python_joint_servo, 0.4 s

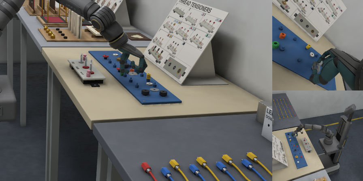R joints 149 -38 109 99 72 44 -57, 546 -167 49, 3 0 -100, 98 -20 3, 14, tips 14 21 90, 14 57 92, 6 37 56. Torso joints 438. Base. Camera 35 -1536 470, 34 89 -31, 94 -33 8
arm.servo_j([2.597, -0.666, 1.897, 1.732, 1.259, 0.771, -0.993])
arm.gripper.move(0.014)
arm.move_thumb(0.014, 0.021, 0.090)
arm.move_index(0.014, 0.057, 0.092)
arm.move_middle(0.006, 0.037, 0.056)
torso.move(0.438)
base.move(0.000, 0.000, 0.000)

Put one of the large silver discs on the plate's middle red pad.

arm.servo_j([2.126, -0.523, 1.604, 1.986, 1.115, 0.672, -0.881])
arm.gripper.move(0.000)
arm.move_thumb(0.014, 0.023, 0.089)
arm.move_index(0.015, 0.052, 0.090)
arm.move_middle(0.006, 0.037, 0.057)
